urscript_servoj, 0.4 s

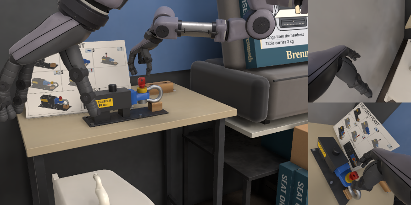R joints -9 4 103 -18 -65 38, 420 -349 165, -2 0 -100, 84 -55 -1, 52, tips 15 15 124, 24 81 126, 5 84 125, -11 40 66, -27 38 59. L joints -13 48 114 35 -59 21, 443 450 278, 0 0 -100, -100 0 0, 96, tips 15 12 123, 26 -105 124, 5 -106 125, -16 -106 122, -40 -102 103. Torso joints 718. Base. Camera 256 891 421, 9 -95 -29, -100 -9 -2
servoj([-0.1507, 0.0770, 1.7957, -0.3059, -1.1311, 0.6642]) # right
rq_move(116) # right
set_thumb([0.015, 0.015, 0.124]) # right
set_index([0.024, 0.081, 0.126]) # right
set_middle([0.005, 0.084, 0.125]) # right
set_ring([-0.011, 0.040, 0.066]) # right
set_little([-0.027, 0.038, 0.059]) # right
servoj([-0.2193, 0.8438, 1.9903, 0.6045, -1.0245, 0.3640]) # left
rq_move(0) # left
set_thumb([0.015, 0.012, 0.123]) # left
set_index([0.026, -0.105, 0.124]) # left
set_middle([0.005, -0.106, 0.125]) # left
set_ring([-0.016, -0.106, 0.122]) # left
set_little([-0.040, -0.102, 0.103]) # left
set_torso([0.718])
set_base([0.000, 0.000, 0.0000])

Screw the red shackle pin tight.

servoj([-0.2016, 0.3974, 1.8747, 0.5169, -1.0164, -0.2060]) # right
rq_move(195) # right
set_thumb([0.015, 0.030, 0.124]) # right
set_index([0.022, 0.065, 0.126]) # right
set_middle([0.005, 0.065, 0.125]) # right
set_ring([-0.012, 0.040, 0.065]) # right
servoj([-0.2191, 0.8429, 1.9904, 0.6021, -1.0249, 0.3639]) # left
set_base([0.000, 0.000, -0.0001])
